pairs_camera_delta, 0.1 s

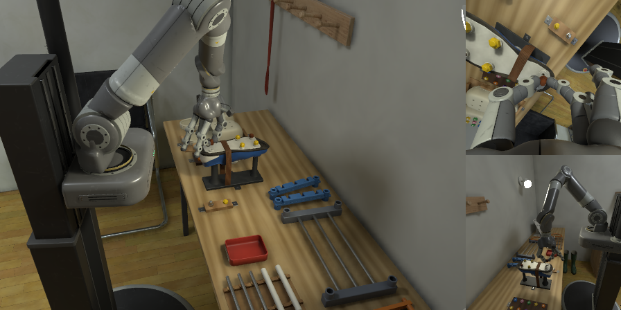R -77 -56 1420, -2 84 54, -69 38 -61, 10, tips 0 -18 176, 30 95 176, 0 16 178, -30 101 174. Base. Camera 937, 2 -84 -54

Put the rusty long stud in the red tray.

position x=+0 y=-4 z=-3 rotation rx=+0.0 ry=+0.0 rz=+0.1 grip=-10 thumb thumb_x=+0 thumb_y=+14 thumb_z=-6 index index_x=+0 index_y=+0 index_z=+0 middle middle_x=+0 middle_y=-19 middle_z=-8 ring ring_x=+0 ring_y=+0 ring_z=+0 | base forward=+0 left=+0 turn_left=+0.0
